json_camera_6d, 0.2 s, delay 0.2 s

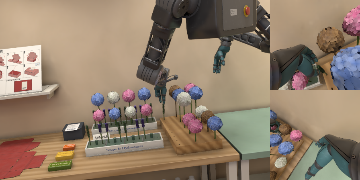R 515 -137 1647, -10 94 -32, -15 31 94, 96, tips 15 -12 123, 21 106 124, 4 106 125, -13 107 122. L 174 70 1686, 11 97 21, 16 19 -97, 27, tips 15 -26 125, 24 -68 125, 6 -68 125, -10 -41 66. Base. Camera 617, -11 -97 -21
{"right": {"position": [0.515, -0.137, 1.647], "rotation": [-0.985, -0.137, -0.108, -0.145, 0.305, 0.941], "gripper": 0.096, "thumb": [0.015, -0.012, 0.123], "index": [0.021, 0.106, 0.124], "middle": [0.004, 0.106, 0.125], "ring": [-0.013, 0.107, 0.122]}, "left": {"position": [0.174, 0.070, 1.686], "rotation": [0.980, -0.142, 0.138, 0.165, 0.193, -0.967], "gripper": 0.027, "thumb": [0.015, -0.026, 0.125], "index": [0.024, -0.068, 0.125], "middle": [0.006, -0.068, 0.125], "ring": [-0.010, -0.041, 0.066]}, "base": [0.000, 0.000, 0.000]}

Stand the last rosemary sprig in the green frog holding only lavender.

{"right": {"position": [0.515, -0.137, 1.648], "rotation": [-0.985, -0.137, -0.108, -0.145, 0.306, 0.941], "gripper": 0.096, "thumb": [0.015, -0.012, 0.123], "index": [0.021, 0.106, 0.124], "middle": [0.004, 0.106, 0.125], "ring": [-0.013, 0.107, 0.122]}, "left": {"position": [0.176, 0.098, 1.692], "rotation": [0.980, -0.143, 0.138, 0.165, 0.194, -0.967], "gripper": 0.027, "thumb": [0.015, -0.026, 0.125], "index": [0.024, -0.068, 0.125], "middle": [0.006, -0.068, 0.125], "ring": [-0.010, -0.041, 0.066]}, "base": [0.000, 0.000, 0.000]}
